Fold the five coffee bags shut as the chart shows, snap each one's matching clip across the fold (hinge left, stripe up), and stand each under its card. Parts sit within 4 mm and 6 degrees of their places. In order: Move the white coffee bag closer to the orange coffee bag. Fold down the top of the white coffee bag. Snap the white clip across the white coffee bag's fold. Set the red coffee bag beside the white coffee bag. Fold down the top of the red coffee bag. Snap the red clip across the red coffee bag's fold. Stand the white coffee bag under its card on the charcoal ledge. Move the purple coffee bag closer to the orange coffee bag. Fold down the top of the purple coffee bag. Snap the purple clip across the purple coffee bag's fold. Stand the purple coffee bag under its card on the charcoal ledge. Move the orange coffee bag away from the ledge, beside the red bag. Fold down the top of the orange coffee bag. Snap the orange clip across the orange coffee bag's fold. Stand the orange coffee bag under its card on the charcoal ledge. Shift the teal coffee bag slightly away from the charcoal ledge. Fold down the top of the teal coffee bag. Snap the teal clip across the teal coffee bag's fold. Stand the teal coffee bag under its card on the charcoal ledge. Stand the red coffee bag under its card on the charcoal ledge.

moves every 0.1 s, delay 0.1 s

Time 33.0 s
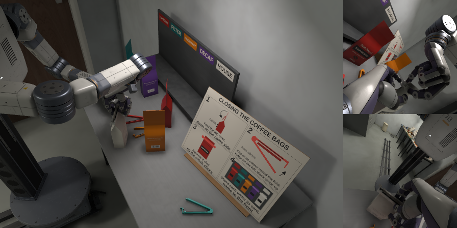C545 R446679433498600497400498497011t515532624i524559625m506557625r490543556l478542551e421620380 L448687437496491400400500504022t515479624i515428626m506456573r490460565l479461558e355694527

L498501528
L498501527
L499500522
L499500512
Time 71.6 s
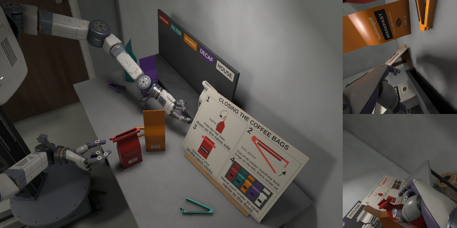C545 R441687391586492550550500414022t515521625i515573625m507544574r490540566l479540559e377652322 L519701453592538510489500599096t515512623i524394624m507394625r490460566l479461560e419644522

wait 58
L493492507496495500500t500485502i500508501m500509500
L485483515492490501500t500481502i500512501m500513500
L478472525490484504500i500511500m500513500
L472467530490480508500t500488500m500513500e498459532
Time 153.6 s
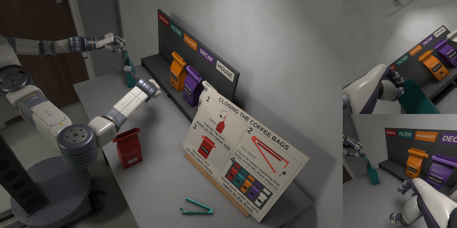C545 R471687464457583535565501576062t515509624i524586626m506586625r490540566l479539560e435643357 L443672531571568520434573483000t515459624i524447625m506447625r490457556l478458551e328688562

R523508449494530495500 L491493498t500505500i500494500m500495500
R524509448493531496500 L485486498498500501500t500517500i499485500m500484500r500502504l500502504
R524509448493532497500 L486485505490501505500t500527500i500476500m500479500l500501503
R524510449492532498500 L490490515480502508500t500526500i499480500m500476500r500502507l501502506
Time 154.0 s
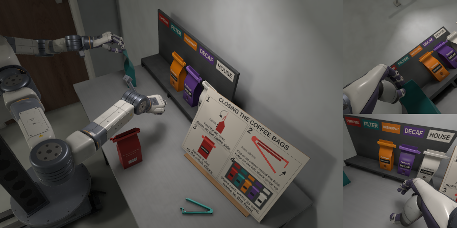C545 R481691444480589542590501543062t515508624i524586626m506585625r490540566l479539560e421644345 L439669531570568519434573482012t515466624i524440626m506439625r490457556l478459552e327687563

R525510449492532499500 L495496524472503510500i500483500m500483500r500500504
R525511450492532499500e490502496 L497500528468504511500r500500502l500500503
R525511450492532500500 L497500529467506511500r500500502l500500502
R526510449491533501500 L497501529466507509500r500500502l500500502
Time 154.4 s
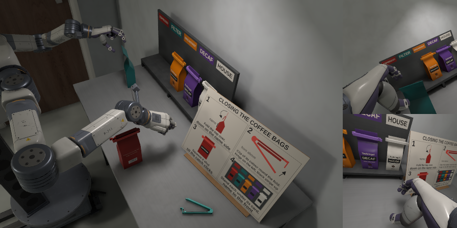C545 R492695422500593537600501498062t515508624i524585626m506585625r490540566l479539560e414643341 L436667538560579490424553462061t515491624i523416626m506415625r490459563l479461557e323682568

R527510449491533502500 L496503529466509507500r500500502
R527511451492532503500 L495505529466510504500r500500502
R527511450493532504500 L495506530466510502500
R527511450493532505500 L495507529466511500500r500501501
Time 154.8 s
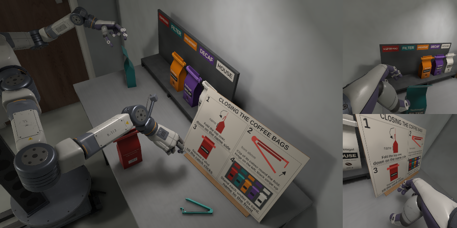C545 R503699400512596523588500453062t515508624i524585626m506585625r490540566l479539560e416642342 L434667549548569446415523454063t515492624i523414626m506414625r490459565l478461559e317680571

R527511450494532506500 L495508527466512498500
R527511451494532507500 L494509526466512496500
R527511450495532507500 L494509524467512494500
R528511451496532507500 L494509523469511493500
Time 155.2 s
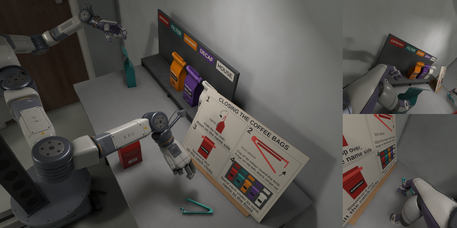C545 R514704378512599510558501418062t515508624i524585626m506585625r490540566l479539560e425642348 L431669559537533413408504462063t515492624i523414626m506414625r490460566l478461559e318686567

R527511453497530507500 L496508517475508494500
R525510457497528507500 L497506512482505495500
R520508463498524507500e533505540 L498504507489503497500
R516506471499519505500e529504540
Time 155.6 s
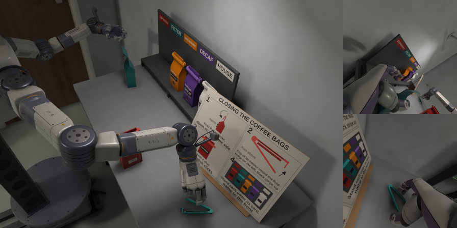C545 R525708357505600502518501402062t515508624i524585626m506585625r490540566l479539560e438644360 L429671566527496404404500473063t515492624i523414626m506414625r490460566l478461559e326691561

R510503483499512503500
R504501494
R501500500
hold
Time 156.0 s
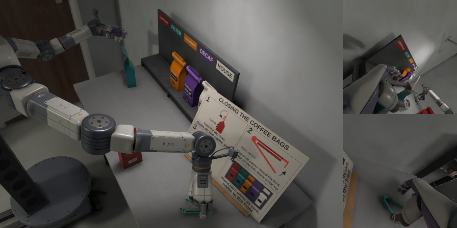C545 R529710349499600500499500400062t515508624i524585626m506585625r490540566l479539560e447646372 L429672567526491404403500474063t515492624i523414626m506414625r490460566l478461559e327691561

hold
hold
hold
hold
Lt500503500i499496500m500508498
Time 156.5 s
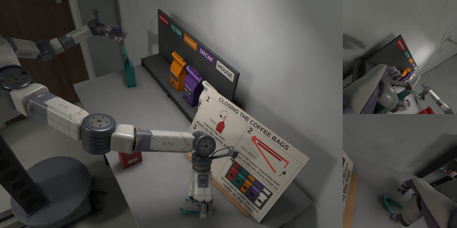C545 R529709349500600500499500400062t515508624i524585626m506585625r490540566l479539560e447646372 L429671567526492404403500474063t515492624i523414626m506414625r490460566l478461559e327691561

Lt500510501i496489501m499523487
Lt500516500i494484499m499539466
Lt500516498i494486497m500532459
Li495492498m501516469
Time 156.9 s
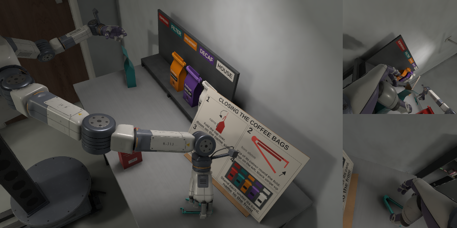C545 R529709349500600500499500400062t515508624i524585626m506585625r490540566l479539560e447646372 L429671567526492404403500474066t515505625i519400626m505448601r490460566l478461559e327691561

Lm501504485
Li499498500m501502493
Lm500500495
Lm500500496
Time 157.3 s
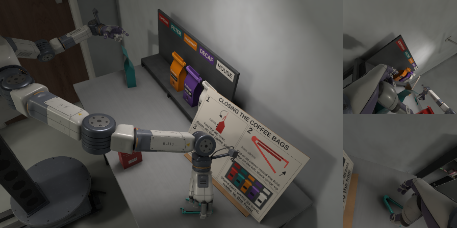C545 R529709349500600500499500400062t515508624i524585626m506585625r490540566l479539560e447646372 L429671567526492404403500474071t515512623i515394623m506457577r490460566l478461559e327691561

hold
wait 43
Lt500492501i500505501
Lt500483501i500512501
Lt500484501i500512500
